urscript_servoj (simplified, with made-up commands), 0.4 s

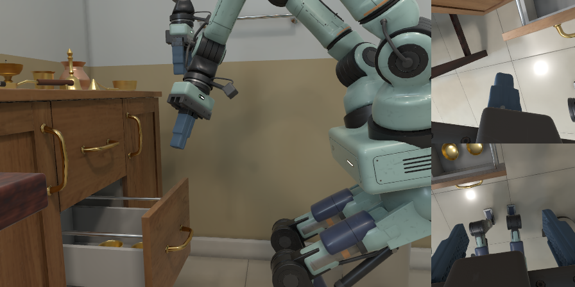R joints -25 28 -3 69 -21 80 23, 419 -93 525, 0 0 -100, 0 -100 0, 94. L joints -24 27 -8 113 -68 47 35, 369 171 356, 25 37 -89, -46 -76 -45, 0. Torso joints 154. Camera 172 863 457, 16 -98 -14, -99 -16 -2
right: servoj([-0.4292, 0.4838, -0.0599, 1.2109, -0.3747, 1.3939, 0.3984])
right: rq_move(0)
left: servoj([-0.4185, 0.4672, -0.1476, 1.9725, -1.1836, 0.8262, 0.6025])
left: rq_move(255)
set_torso([0.154])

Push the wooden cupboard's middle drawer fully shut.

left: servoj([-0.5361, 0.6820, -0.2341, 2.0623, -1.6236, 0.8374, 0.9234])
